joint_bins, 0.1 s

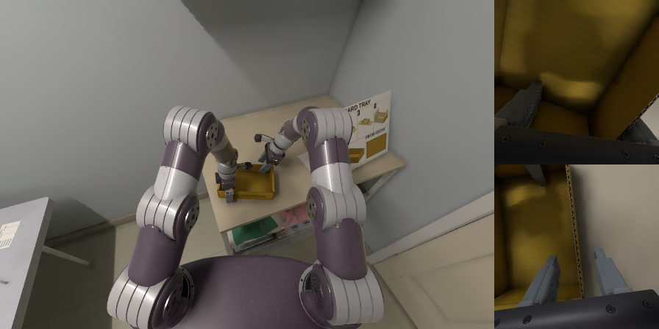R joints -3 60 -12 92 37 43 65, 544 -72 62, 3 41 -91, 100 0 3, 50. L joints -18 56 -11 111 -8 25 125, 451 78 14, 0 6 -100, -98 -18 -1, 94. Torso joints 667. Base. Camera 15 -3 737, 62 0 -78, -1 -100 0

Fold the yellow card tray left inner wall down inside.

123 124 127 128 131 127 131 148 128 128 128 128 128 128 128 255 128 128 128 128
